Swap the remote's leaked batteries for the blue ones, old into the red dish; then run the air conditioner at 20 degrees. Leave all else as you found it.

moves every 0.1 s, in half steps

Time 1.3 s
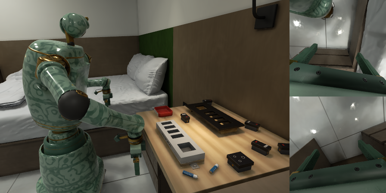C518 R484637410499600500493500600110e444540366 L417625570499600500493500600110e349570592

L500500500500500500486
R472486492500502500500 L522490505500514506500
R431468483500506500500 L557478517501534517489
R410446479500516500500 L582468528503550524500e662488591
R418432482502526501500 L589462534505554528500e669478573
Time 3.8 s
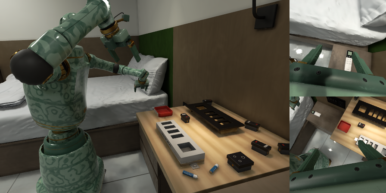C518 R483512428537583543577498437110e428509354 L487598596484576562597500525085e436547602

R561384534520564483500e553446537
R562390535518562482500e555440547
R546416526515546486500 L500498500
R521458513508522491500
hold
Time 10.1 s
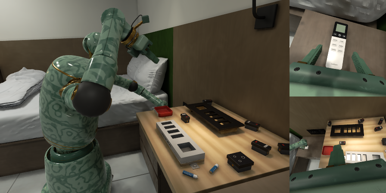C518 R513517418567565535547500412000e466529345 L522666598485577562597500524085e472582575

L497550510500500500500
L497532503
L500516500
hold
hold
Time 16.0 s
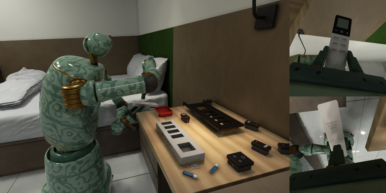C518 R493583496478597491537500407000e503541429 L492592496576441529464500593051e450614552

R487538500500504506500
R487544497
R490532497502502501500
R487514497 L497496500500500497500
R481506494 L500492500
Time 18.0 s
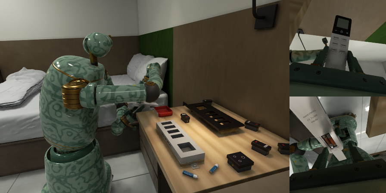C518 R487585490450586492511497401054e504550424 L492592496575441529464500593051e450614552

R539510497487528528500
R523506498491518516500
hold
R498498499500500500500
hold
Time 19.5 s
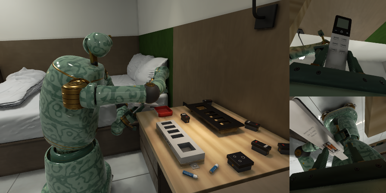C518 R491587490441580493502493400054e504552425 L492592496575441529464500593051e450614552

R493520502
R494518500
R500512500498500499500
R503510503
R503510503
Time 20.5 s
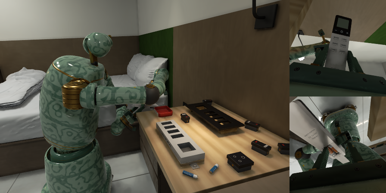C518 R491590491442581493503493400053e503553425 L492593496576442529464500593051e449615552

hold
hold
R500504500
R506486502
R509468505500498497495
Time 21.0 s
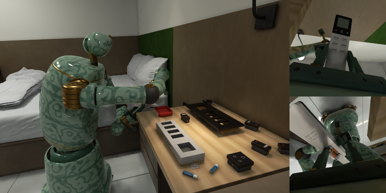C518 R492589491442581493503493400053e503552426 L492592496575441529464500593051e450615552

R502470507505492488500
R488484508507482480492
R481492510510478477500
R480492512510476477494
R481492510511476475500
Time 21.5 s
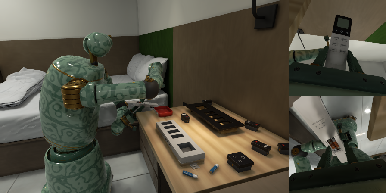C518 R491585493455589491515497401036e503546427 L492592496575441529464500593051e450614552

R480494512511476475494
R481494513510478477500
R482492511510480479500
R488494505506486487500
hold
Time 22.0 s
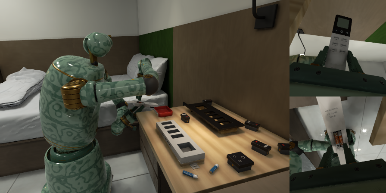C518 R486584496476597492535501406030e503543429 L492592496575441529464500593051e450614552

hold
hold
R497512497e501518498
R497526495499500502500
R497524495
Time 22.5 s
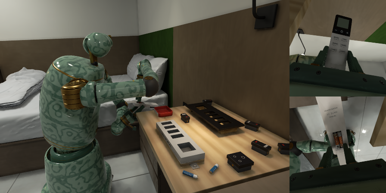C518 R485586495476597492536501407030e503546429 L492592496575441529464500593051e450615552

R497512497499500502500
hold
hold
hold
R500500500500502500469
hold
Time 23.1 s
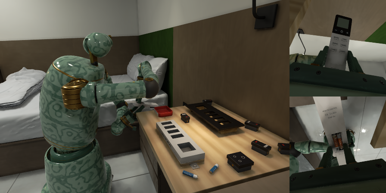C518 R485588495475596491535500406030e503547428 L492592496575441529464500593051e450615552

hold
hold
hold
hold
R502474501
R507450498501500498500
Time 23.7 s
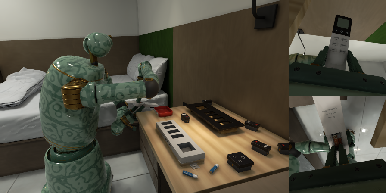C518 R486586495475596491535500406009e503546428 L492592496575441529464500593051e450615552

R517446483504498493500
R530458462505498488500
R546474437507500480500
R562488419509502474500
R568496408510500469500 L498496499504500493500
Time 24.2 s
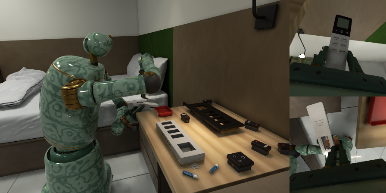C518 R496577483489599497535501406009e505538414 L492592496575441529464500593051e450615552

R569498407510500469500e494500387 L500496500507500482500
R568496408510500469500e486504388 L500494500510500477500
R569496407510500469500e477506388 L500494500510500477500e500500503
R571494408510500469500 L498496499508500478500
R564494416509500471500 L497496500508500478500
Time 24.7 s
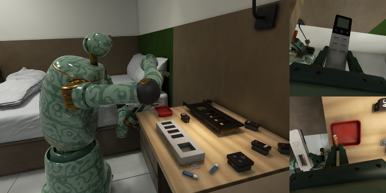C518 R514577459517598508536502407009e500539384 L492591496563426524464500593051e451614553

R538496446506500481500 L497494500508500478500
R513498479 L499496502508500478500
L499498502505500485500
L500498500
hold
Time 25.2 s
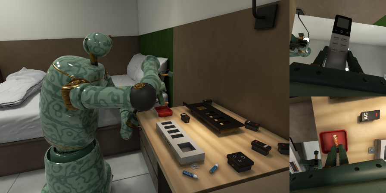C518 R520577452525596510536501407009e497539376 L492591496551417520464500593051e453613553

hold
R502526504
R503552505
R503562503501500498500
R500554500
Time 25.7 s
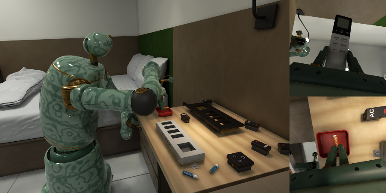C518 R520585452525596510536501407009e497545376 L492591496552417520464500593051e453613553

R497536500
R499518502500500500510
R500506500500500500508
hold
hold
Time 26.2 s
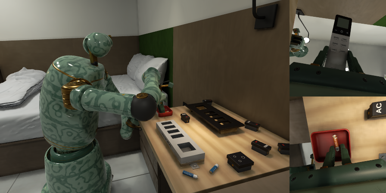C518 R520591452525596511536501407017e497548375 L492591496552417520464500593051e453613553

hold
hold
R497464500
R493432505500502500511
R477436530501506496500
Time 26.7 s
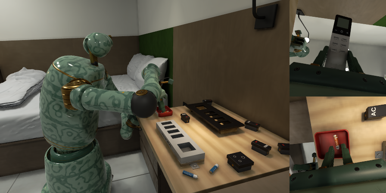C518 R520586452525596511536501407021e497544376 L492591496552417520464500593051e453613553

R459464557504512493514
R448488576503516490500
R443498583503516490512
R440502586505516491500
R439504587506518490500e515478605
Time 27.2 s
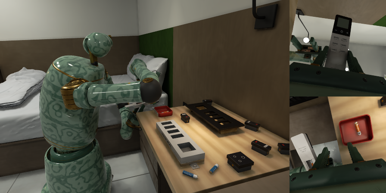C518 R509580469533594509524501403054e504539396 L492591496552417520464500593051e453613553

R437504586505518488500e506462613
R437504586503518490500e495456617
R440504583503516490500e486456612
R445506577503516490500e478464605
R451520566504514493500e473478596
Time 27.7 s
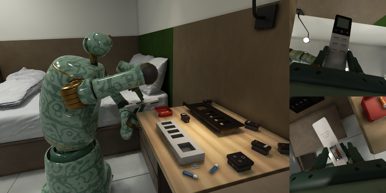C518 R492581493545589505507503400054e502529427 L492591496552417520464500593051e453613553

R459532554502510494500e476492577
R476522532503506497500
R491506511
hold
hold
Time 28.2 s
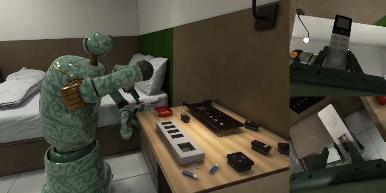C518 R486586501548588504501504400054e498528438 L492591496552417520464500593051e453613553

R500508497500498500500
R501518496
R503522497
R501518498
R495512496
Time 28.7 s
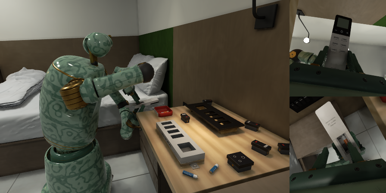C518 R487589500548588504502504400054e499530437 L492591496552417519464500593051e452613553

R490510494
hold
R495508496
hold
hold
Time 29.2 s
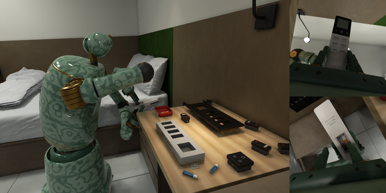C518 R486590499548587504502504400053e499530438 L491592495551416519464500593051e452613553

R497506497
R495506496
hold
R497502497
R495484496
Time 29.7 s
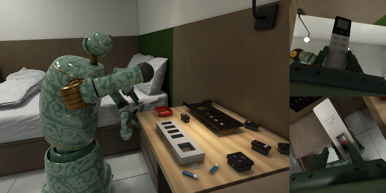C518 R485590499548587504502504400053e499530438 L491592495551416519464500593051e452613553

R494466495500498503494
R502470494498490512500
R514486493495482522491
R521496491494478526500
R519496490492476528494
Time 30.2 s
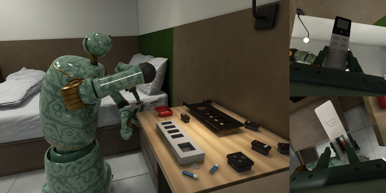C518 R487585497535593506513501401042e501530430 L492591496552417520464500593051e453613553

R519496487492476528500
R519496487494476526494
R520496488494476526500
R516496490492478525500
R511498493495486515500
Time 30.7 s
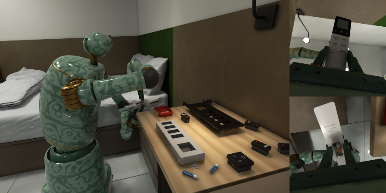C518 R492584495510599504534501406030e503533422 L492591496552417520464500593051e452613553

hold
hold
hold
R496512502502500494500
R493524502505500491500
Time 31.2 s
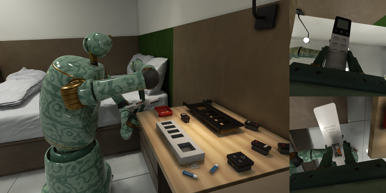C518 R493585494509599505536501407030e504534421 L492591496552417520464500593051e452613553

R496522502504500493500
R499512502
hold
hold
R498500499500500500470
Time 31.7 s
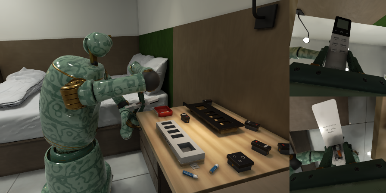C518 R492589495512599506536501407030e504536421 L492591496552417520464500593051e452613553

hold
hold
hold
hold
hold
R497472500
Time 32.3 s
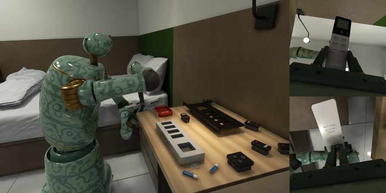C518 R492589495512599506536502407009e504536421 L492591496552417520464500593051e452613553

R500446494
R516446475498500509500
R542464451494500516500
R563482430492500522500
R573490418489500525500
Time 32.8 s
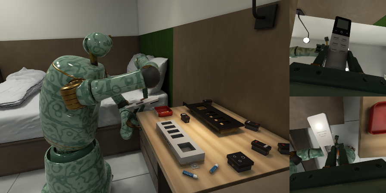C518 R500579486502600503536502407009e504530412 L492591496552417520464500593051e453613553

R578496412488500529500
R581496411488500529500
R580496413488500526500
R573494418489500525500
R545496447493500515500
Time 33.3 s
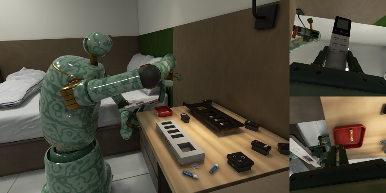C518 R521578463476597494535503406009e502527401 L492591496552417520464500593051e452613553

hold
hold
hold
hold
R500498500
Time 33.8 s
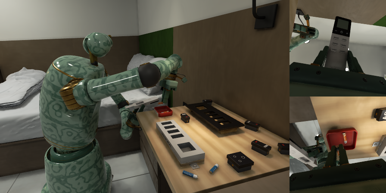C518 R523578460474596492535502406009e502526401 L492591496552417520464500593051e452613553

R500512500
R500534500499500502500
R500552500e508540499
R500554500
R498542499
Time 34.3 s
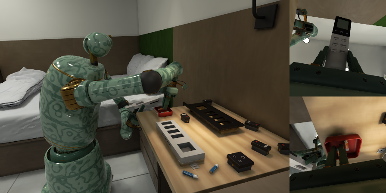C518 R523588460473596492535502406009e504533401 L492591496552417520464500593051e453613553

R498524499
R499512502501500498510
R499504502500500500508
R498500499500500500500
hold
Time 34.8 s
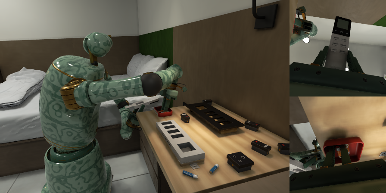C518 R523590461474596492535502406017e504535401 L492591496552417520464500593051e453613553

hold
hold
hold
hold
R498460499
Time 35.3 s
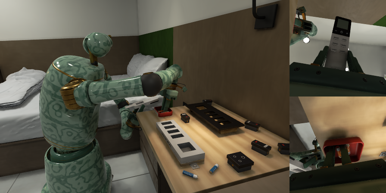C518 R523590460474596492535502407017e504535400 L492591496552417520464500593051e453613553

R499426492500502500504
R500434460501508498500
R505468423503518500504
R508490399504522501500
R509496392504524498504
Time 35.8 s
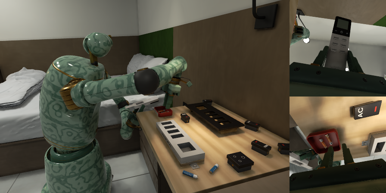C518 R524579444474596498523504403029e500529387 L492591496552417520464500593051e453613553

R507500390504524498500
R508502389503524500504
R508502386503524500500
R508500386501526498505
R508500386501526498500
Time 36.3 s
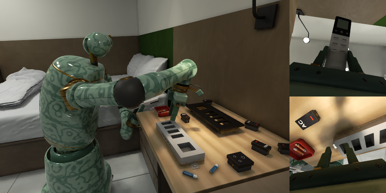C518 R527579414476597507500507400038e488531363 L492591496552417520464500593051e453613553

R508502389503524500500
R510502387504524498500
R510500387503524497500
R508500386501526498500
R508502389501526498500
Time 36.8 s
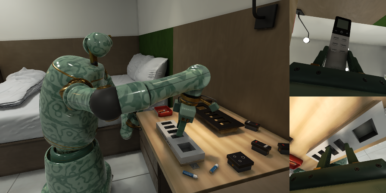C518 R530580384480597516477511403038e475534349 L492591496552417520464500593051e453613553

R510502387503524497500
R510502387501524496500
R510500387501524496500
R510502387501524498500
R510502387501526498500
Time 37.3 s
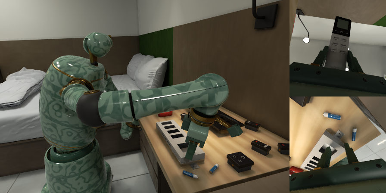C518 R532581357486596522458514410038e468535344 L492591496552417520464500593051e453613553

R510500396501524496500
R506498434500514497500
R502498476
hold
hold
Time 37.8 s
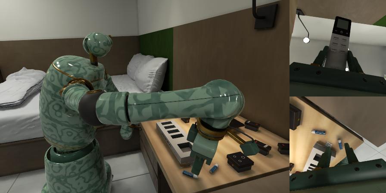C518 R534581342489597524449515416038e469535345 L492591496552417520464500593051e453613553

hold
hold
R502498501
hold
hold
hold
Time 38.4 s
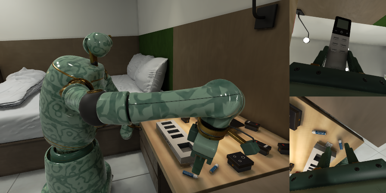C518 R534581343490597524449515415038e469535345 L492591496552417520464500593051e453613553

R496518502501502498485
R495538503501504498484
R493546502500504500500
R496540502
R497526500
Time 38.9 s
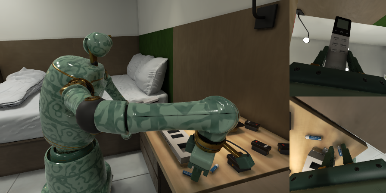C518 R533590343490597524447516417022e467539343 L492591496552417520464500593051e453613553

R498514499
hold
hold
R500506500500500500478
hold
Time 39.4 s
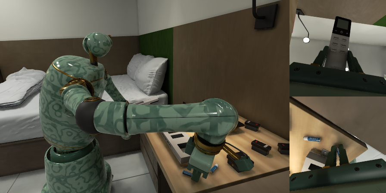C518 R533591343491597524447515417009e467540343 L491591496552417520464500593051e453613553

hold
hold
hold
hold
R499476502
R499448502
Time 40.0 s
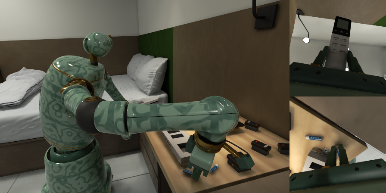C518 R533588343491597524447516417009e467539343 L492591496552417520464500593051e452613553

R498430506
R494432516500498500500
R485454548497492497500
R475478581494486495500
R470492603494482495500
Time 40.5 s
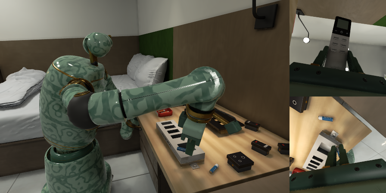C518 R530577352492597521452514413009e463535342 L492591496552417520464500593051e453613553

R468498612494482495500
R468502615494482495500
R468502615494482495500e507496504
R469504616493480496500
R469502616494480495500
